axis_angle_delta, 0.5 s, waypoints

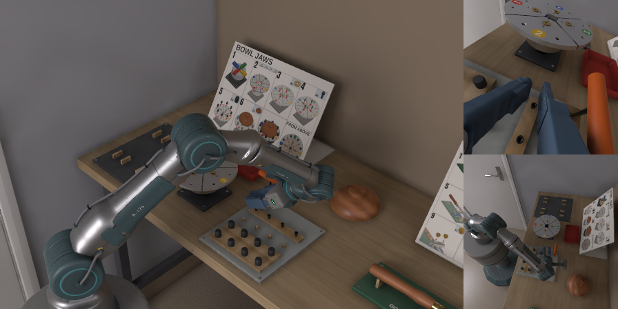R 405 -408 50, 43 68 -59, 85 -53 0, 16. Base. Camera -977 -443 1202, 81 6 -59, 6 -100 -1

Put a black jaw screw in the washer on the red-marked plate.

position: 0.4 0.1 -1.4; rotation: -0.92 -0.13 0.37 0.4
base: 0.0 0.0 0.0
